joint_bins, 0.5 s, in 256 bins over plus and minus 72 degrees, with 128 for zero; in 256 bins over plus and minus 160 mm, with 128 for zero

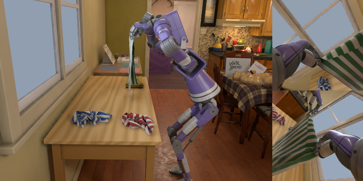R joints 136 46 -45 102 93 -90 -7, 479 -138 1322, 50 0 -87, 42 87 25, 0, tips 17 44 122, 21 57 125, 4 56 124, -12 52 122. L joints 156 47 -70 116 72 -97 64, 479 143 1323, 47 0 -88, -88 -1 -47, 0, tips 15 -43 123, 21 -56 125, 4 -54 124, -12 -51 122. Torso joints 391. Base. Camera 471 1793 1450, -1 -95 -30, -100 1 2

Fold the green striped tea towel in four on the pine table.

128 129 129 129 129 128 128 0 128 128 128 128 128 128 128 128 128 128 128 128 129 127 128 128 128 127 129 0 128 128 128 128 128 128 128 128 128 128 128 128 128 109 110 128
